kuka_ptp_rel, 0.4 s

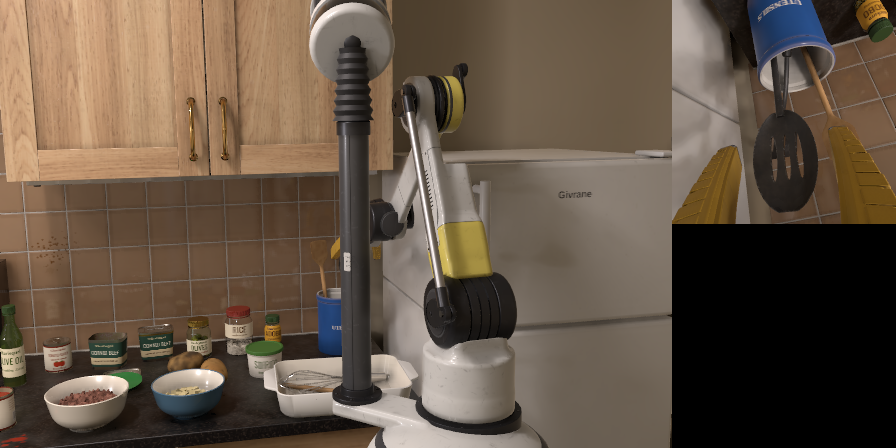R joints -50 25 135 -12 32 17, 517 532 277, 63 58 -52, -65 76 4, 92. Torso joints 230. Camera -989 -427 625, 82 55 -15, 56 -83 -2

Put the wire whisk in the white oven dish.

PTP_REL {A1 -0.61, A2 -5.67, A3 -1.13, A4 -0.95, A5 0.15, A6 1.11}
GRIP(91.6)
